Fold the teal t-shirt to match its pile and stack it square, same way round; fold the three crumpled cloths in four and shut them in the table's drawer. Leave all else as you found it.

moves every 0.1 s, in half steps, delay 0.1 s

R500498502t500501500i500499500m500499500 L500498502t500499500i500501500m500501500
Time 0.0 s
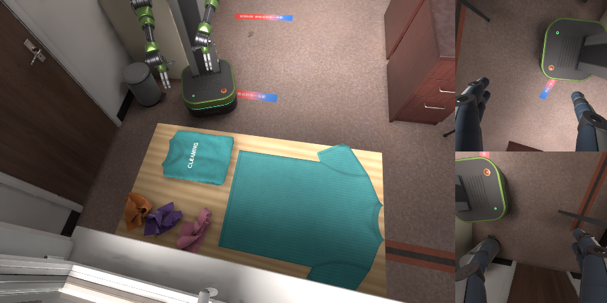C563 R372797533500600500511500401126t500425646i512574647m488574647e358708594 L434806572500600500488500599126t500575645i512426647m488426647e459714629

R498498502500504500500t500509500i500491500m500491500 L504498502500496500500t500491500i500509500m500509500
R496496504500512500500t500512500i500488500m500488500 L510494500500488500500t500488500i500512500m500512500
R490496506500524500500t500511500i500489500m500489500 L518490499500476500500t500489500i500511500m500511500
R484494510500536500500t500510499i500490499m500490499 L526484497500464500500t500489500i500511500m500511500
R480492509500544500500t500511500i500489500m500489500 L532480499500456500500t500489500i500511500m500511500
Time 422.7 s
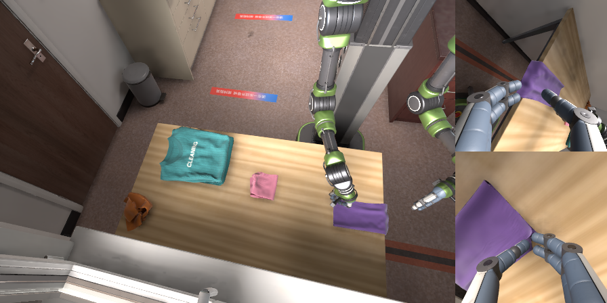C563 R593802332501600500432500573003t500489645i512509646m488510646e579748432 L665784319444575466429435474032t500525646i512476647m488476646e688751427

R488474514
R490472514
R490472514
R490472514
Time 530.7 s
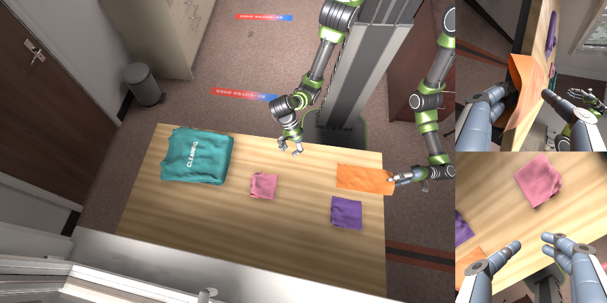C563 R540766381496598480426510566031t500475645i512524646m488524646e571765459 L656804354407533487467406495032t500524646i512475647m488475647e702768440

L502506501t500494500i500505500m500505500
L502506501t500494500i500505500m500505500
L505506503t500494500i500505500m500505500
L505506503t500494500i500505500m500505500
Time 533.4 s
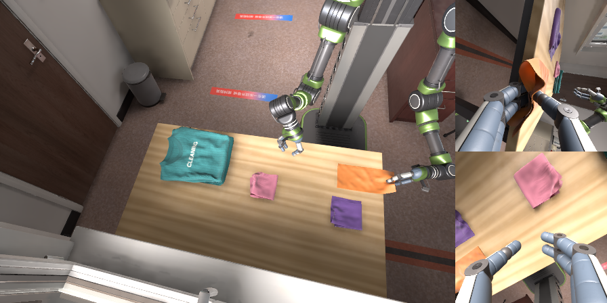C563 R540766381496598480426510566031t500475645i512524646m488524646e571765459 L656804354409540489459409499000t500505647i512493648m488494648e702768441

L479462506489510472500
L476462505489510472500
L475464506489510472500
L475464507489510472500
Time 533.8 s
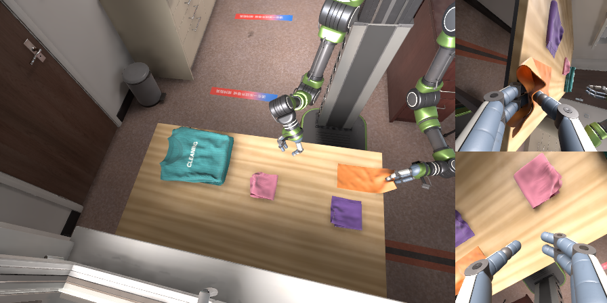C563 R540766381496598480426510566031t500475645i512524646m488524646e571765459 L653798355417554491445417507000t500505647i512493647m488494648e700769444

L473466508489510472500
L471468509491508471500
L465472508493506471500m500515493
L461474510493504471500
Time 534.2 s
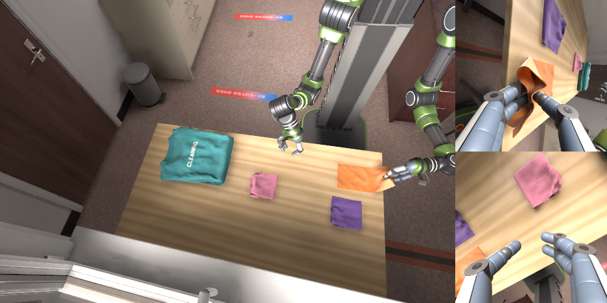C563 R540766381496598480426510566031t500475645i512524646m488524646e571765459 L649793356426567492433428515000t500505647i512493647m488494648e699769444

L459476510495502470500
L457478511495500470500
L457478511495500468500
L457480511495500468500
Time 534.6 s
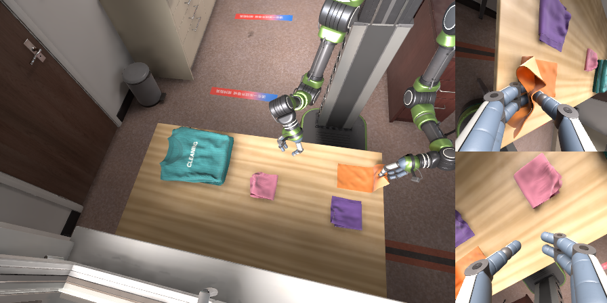C563 R540766381496598480426510566031t500475645i512524646m488524646e571765459 L643789357439579491421441518000t500505647i512493647m488494648e697769444

L457484511495500468500
L455490511495498468500
L455494511493498469500
L455496511493498469500
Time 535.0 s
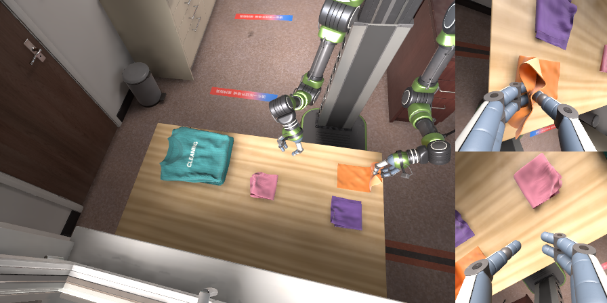C563 R540766381496598480426510566031t500475645i512524646m488524646e571765459 L636787359455588488412457519000t500505647i512493647m488494648e694769443

L455498511495500468500
L455500511495500468500
L455504511497500470500
L457510511497500470500
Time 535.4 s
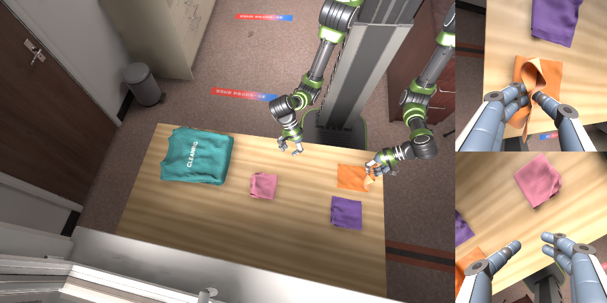C563 R540766382496598480426510566031t500475645i512524646m488524646e571765459 L628787360472595485405475520000t500505647i512493647m488494648e690768441

L457514511498498471500
L457516511498500471500
L457516511498500473500
L459520510498500473500
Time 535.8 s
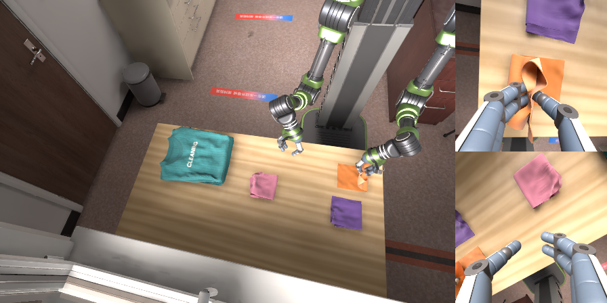C563 R540766381496598480426510566031t500475645i512524646m488524646e571765459 L621790362489598483402492520000t500505647i512493647m488494648e685766438

L461522510499500475500
L463522509499500475500
L469518509500500479500
L475514507502500485500
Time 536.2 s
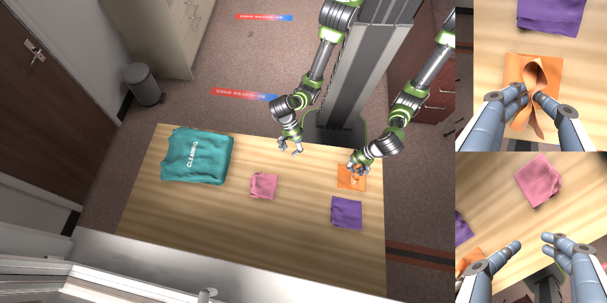C563 R540766381496598480426510566031t500475645i512524646m488524646e571765460 L615793363504598483402507520000t500505647i512493647m488494648e678764435

L487508506502500491500
L495504504
L501500502
hold
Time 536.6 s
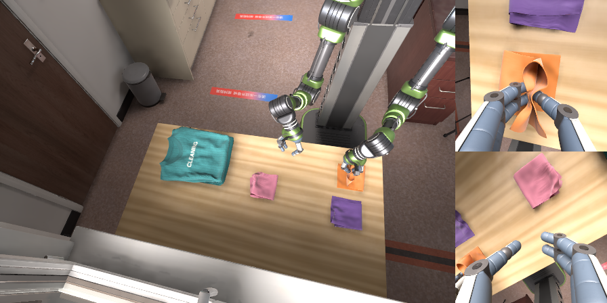C563 R540766382496598480426510566031t500475645i512524646m488524646e571765460 L611795364511598484403514520000t500505647i512493647m488494648e675763434

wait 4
L504498501
hold
hold
hold
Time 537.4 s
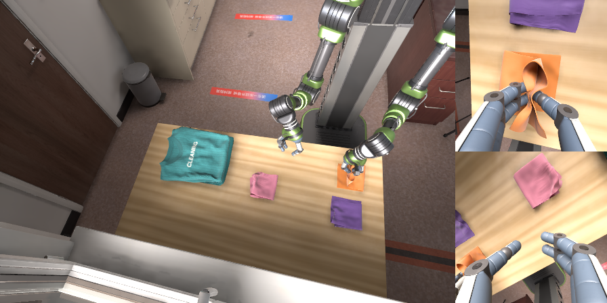C563 R540766382496598480426510566031t500475645i512524646m488524646e571765460 L612795364511598483403514520000t500505647i512493647m488494648e675763434

R495496504 L500500500499500496500
R487494506498500501500 L498500501498500492500
R475492507 L494502502498500486500
R467490510496500501500 L493504504499500484500
R461488510496500501500 L491506505498498480500
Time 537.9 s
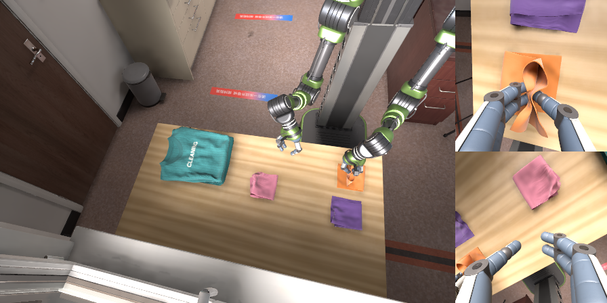C563 R538766382496598479426511566031t500475645i512524646m488524646e570765459 L611795364515597483404518520000t500505647i512494647m488494648e674763433

R459488510496500501500 L490506503498498480500
R457488511496500501500 L490506503497498478500
R460488512496500501500 L492506502497498478500
R458488513496500501500 L492506502497498478500
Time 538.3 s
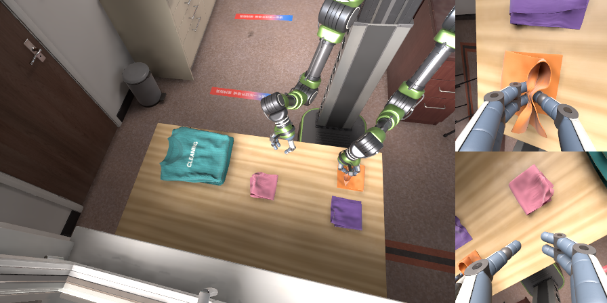C563 R531764383495597477426512566031t500475645i512524646m488524646e567764459 L610797364526595482406529519000t500505647i512494647m488494648e669761432

R460488512496500501500 L493506504497498478500
R460488512494500502500 L492506502498498480500
R462488512 L491504505498498480500
R466490510496500501500 L492504502499498482500
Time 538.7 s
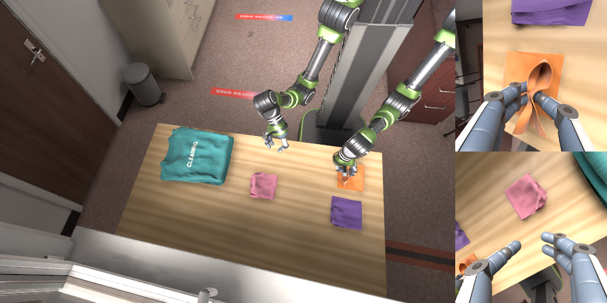C563 R524763385495597475426513565031t500475645i512524646m488524646e563763459 L609798364538590481411542517000t500505647i512494647m488494648e664758430

R473490508 L495502504498500486500
hold
R495496504 L501500502499500496500
L502498501
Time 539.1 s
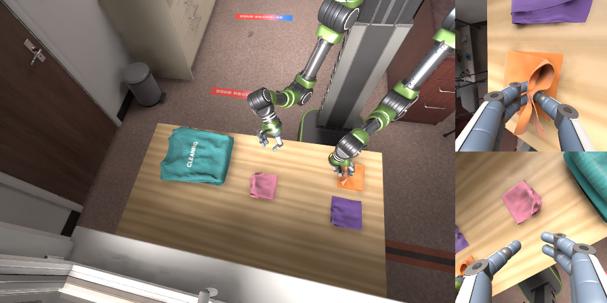C563 R518761386495596473426514565031t500475645i512524646m488524646e560762458 L607799364547586481415550517000t500505647i512494647m488494648e661756429

hold
hold
Lt500484491i500511494m500512494
Lt500499496i500499498m500500497
Lt500515498i500486499m500486499
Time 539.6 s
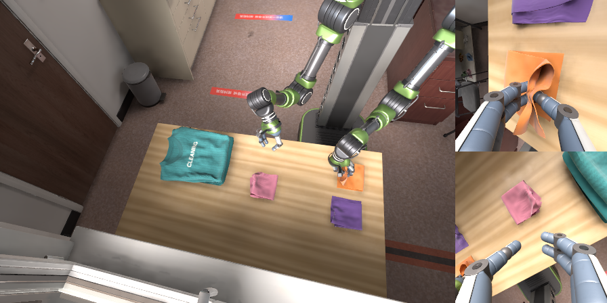C563 R518761386495596473426514565031t500475645i512524646m488524646e560762458 L607799364547586481415550516000t500505647i512494647m488494647e660756429

Lt500520499i500482500m500481500
Lt500520501i500483501m500482501
Lt500510500i500491500m500490500
hold
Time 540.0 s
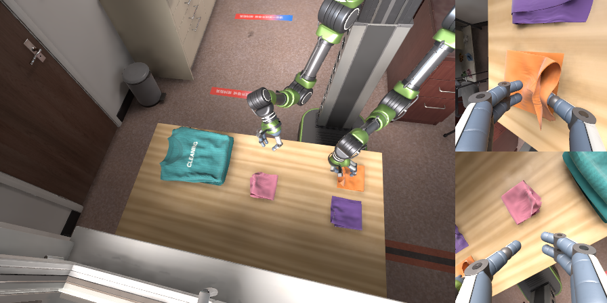C563 R518761386495596473426514565031t500475645i512524646m488524646e560762458 L607799364547586481415550516031t500525646i512477647m488477647e660756429

Li500499500m500499500
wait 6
R499498502 L494498502501500502500
R493498504 L487498504
R483496507498500501500 L473498508501500504500
R477496507 L464500511502500506500
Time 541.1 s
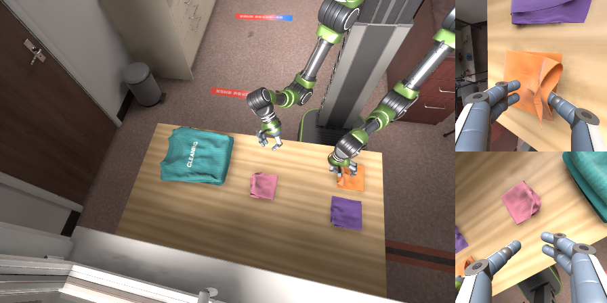C563 R518761386495596473426514565031t500475645i512524646m488524646e560762458 L607799364547586481415550516035t500526645i512475647m488475647e660756429

R473496508 L457498511501500510500
R473498508499500502500 L455494511502500512500
R473498508 L457492511502500514500
R473498508497500503500 L460488512501502516500
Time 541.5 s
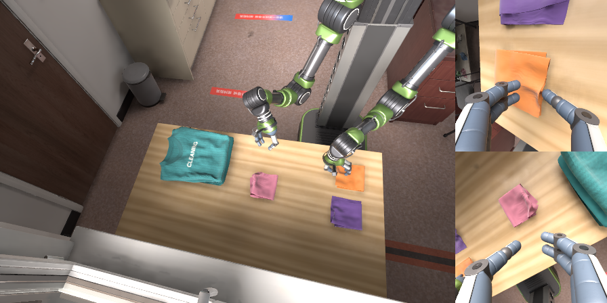C563 R513761388494596473425514565031t500475645i512524646m488524646e557761458 L600799366543588482413546517035t500526645i512475647m488475647e657754428

R475496507 L466480512500500521500
R479498506 L472470512499500523500
R481498508498498501500 L481462512499496525500
R485498507 L489456512499496525500
